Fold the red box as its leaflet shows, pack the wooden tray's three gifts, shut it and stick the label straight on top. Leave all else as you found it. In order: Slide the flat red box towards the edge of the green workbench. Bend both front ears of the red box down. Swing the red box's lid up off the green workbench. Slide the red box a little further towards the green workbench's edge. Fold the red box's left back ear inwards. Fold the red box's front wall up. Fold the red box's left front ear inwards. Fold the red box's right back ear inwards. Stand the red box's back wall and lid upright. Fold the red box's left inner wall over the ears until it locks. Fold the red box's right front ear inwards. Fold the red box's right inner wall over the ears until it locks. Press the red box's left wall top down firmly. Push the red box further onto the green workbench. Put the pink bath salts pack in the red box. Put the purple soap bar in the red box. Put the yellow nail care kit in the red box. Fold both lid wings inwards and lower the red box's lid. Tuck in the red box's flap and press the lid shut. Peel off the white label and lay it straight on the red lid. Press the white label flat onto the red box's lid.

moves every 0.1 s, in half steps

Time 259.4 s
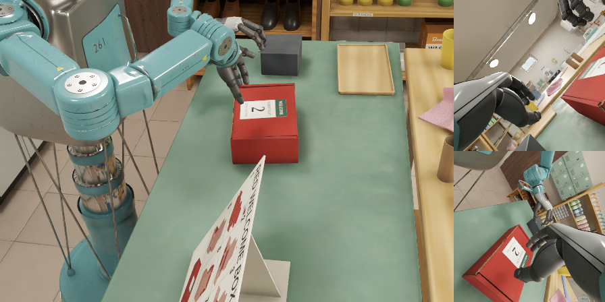C539 R495663510528596504504495600053t515513625i521580625m504580625e433619433 L506673576571569487435571528026t515474624i521432625m504432625e451648662

R486486388
R486490388e439494459
R486494392e445492467
R489496416
R493500440
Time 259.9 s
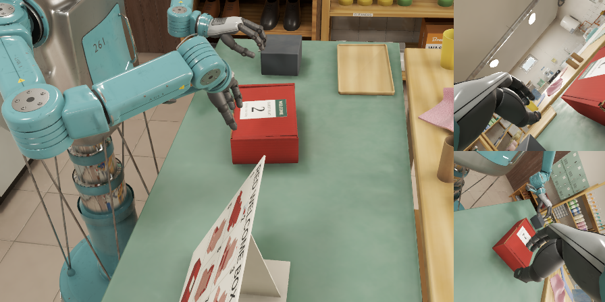C539 R491661482528596504504495600053t515513625i521580625m504580625e418618423 L506673576571569487435571528026t515474624i521432625m504432625e451647662

R497502470
hold
R500500500
hold
hold
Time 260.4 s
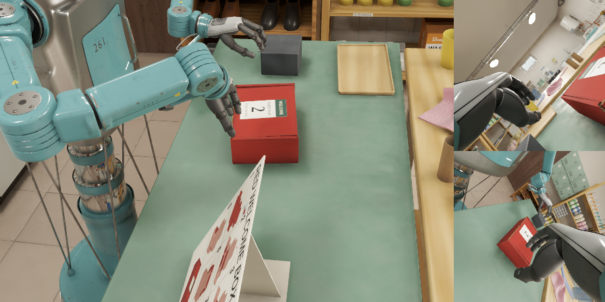C539 R491661478528596504504495600053t515513625i521580625m504580625e416618422 L506673576571569487435571528026t515474624i521432625m504432625e451647662

hold
hold
hold
hold
hold
